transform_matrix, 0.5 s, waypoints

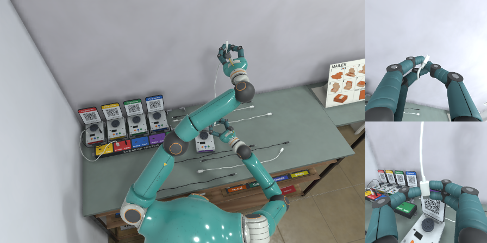R 609 -38 257, 69 72 4, 72 -69 0, 12, tips 0 -16 129, 12 12 131, -12 13 130. L 605 -54 752, 96 28 1, 24 -86 46, 0, tips 0 5 144, 12 -11 147, -12 -1 145. Base. Camera -239 -18 1388, 59 10 -80, 16 -99 -1
right matrix: -0.025 0.723 0.690 0.609 -0.028 -0.691 0.723 -0.038 0.999 -0.002 0.038 0.257; gripper: 0.012; thumb: 0.000 -0.016 0.129; index: 0.012 0.012 0.131; middle: -0.012 0.013 0.130
left matrix: -0.136 0.241 0.961 0.605 0.439 -0.855 0.277 -0.054 0.888 0.459 0.011 0.752; gripper: 0.000; thumb: 0.000 0.005 0.144; index: 0.012 -0.011 0.147; middle: -0.012 -0.001 0.145
base: 0.000 0.000 0.000

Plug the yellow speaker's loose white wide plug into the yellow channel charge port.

right matrix: -0.025 0.723 0.690 0.609 -0.028 -0.691 0.723 -0.038 0.999 -0.002 0.037 0.256; gripper: 0.000; thumb: 0.000 -0.012 0.126; index: 0.012 0.009 0.128; middle: -0.012 0.009 0.128
left matrix: -0.136 0.241 0.961 0.606 0.439 -0.855 0.277 -0.054 0.888 0.459 0.011 0.752; gripper: 0.001; thumb: 0.000 -0.007 0.138; index: 0.012 0.002 0.142; middle: -0.012 0.004 0.142
base: -0.005 0.058 0.000
